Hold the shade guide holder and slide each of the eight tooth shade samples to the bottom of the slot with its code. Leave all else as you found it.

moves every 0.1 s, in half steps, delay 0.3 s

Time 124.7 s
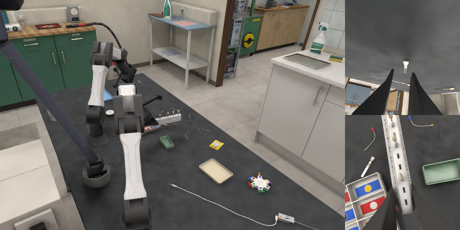C532 R482659493546583531538513408027 L433674624532579552422491562026

L503500506504492499500
L504504512507484495500
L509510517511476492500
L509512519511474490500
L506516515509480493500
L503518510
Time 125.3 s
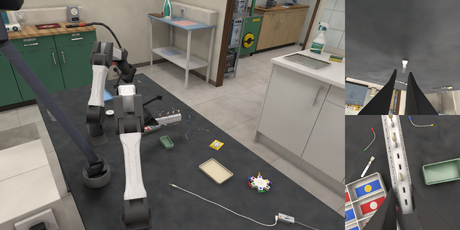C532 R482659493546583531538513408027 L434675625530577555419491557018

L501516506
L499514504
L498510502500498500500
hold
hold
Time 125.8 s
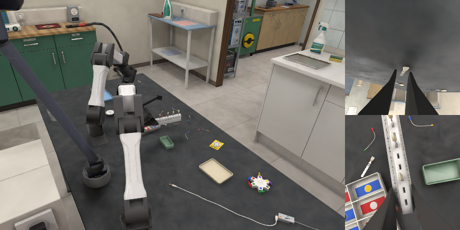C532 R482659493546583531538513408027 L435679628527574562413492548018

L500506502500498500488
hold
hold
hold
hold
hold
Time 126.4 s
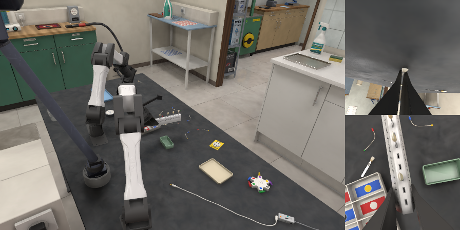C532 R482659493546583531538513408027 L435679628527573562413492548004

L498494500
L502480500
L519466491495500497500
L540458480490500489500
L570464455481500481500
L601472429472498474500
L618474406463498471500
L618472398459496472500
